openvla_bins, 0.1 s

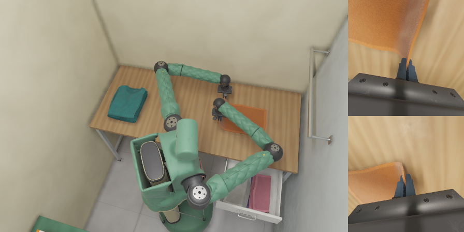R 362 25 2036, 16 54 82, -95 -15 29, 3. L 424 -161 2147, 17 55 82, -95 -15 29, 3. Base. Camera 2698, -10 -53 -84

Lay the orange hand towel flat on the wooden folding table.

139 129 125 129 122 132 3 139 129 125 130 123 132 0 128 128 128
